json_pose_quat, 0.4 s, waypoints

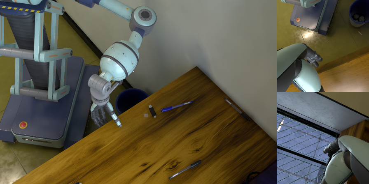R 441 -83 1128, 10 98 17, 99 -8 -14, 96, tips 15 -12 123, 21 106 124, 4 106 125, -13 107 122. L 465 484 810, 44 51 -74, 38 64 67, 96, tips 15 12 123, 21 -105 124, 3 -97 126, -13 -99 123. Camera 1054 608 1986, -54 -2 -84, -13 99 5
{"right": {"position": [0.441, -0.083, 1.128], "rotation": [0.552, -0.506, -0.397, -0.531], "gripper": 0.096, "thumb": [0.015, -0.012, 0.123], "index": [0.021, 0.106, 0.124], "middle": [0.004, 0.106, 0.125], "ring": [-0.013, 0.107, 0.122]}, "left": {"position": [0.465, 0.484, 0.810], "rotation": [0.148, 0.269, 0.893, 0.330], "gripper": 0.096, "thumb": [0.015, 0.012, 0.123], "index": [0.021, -0.105, 0.124], "middle": [0.003, -0.097, 0.126], "ring": [-0.013, -0.099, 0.123]}}

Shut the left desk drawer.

{"left": {"position": [0.430, 0.449, 0.859], "rotation": [0.148, 0.267, 0.893, 0.330], "thumb": [0.015, 0.013, 0.123], "index": [0.021, -0.106, 0.124], "middle": [0.004, -0.105, 0.125], "ring": [-0.012, -0.106, 0.121]}}
